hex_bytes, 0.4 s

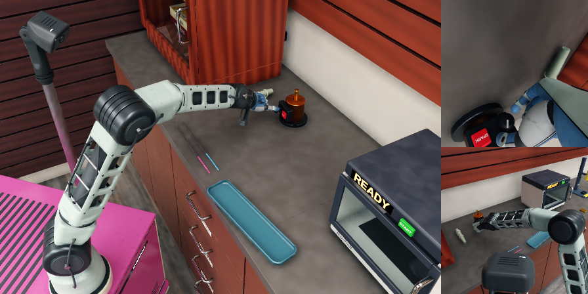R 174 903 1201, 94 31 14, -30 56 77, 20, tips 13 16 104, 13 62 105, 5 37 62, -8 34 55, -18 33 50. Camera 1856, -1 67 74, 100 1 0

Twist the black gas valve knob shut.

7FA81784B800800800B9E8018108018007F280080080D80A800800812800800800
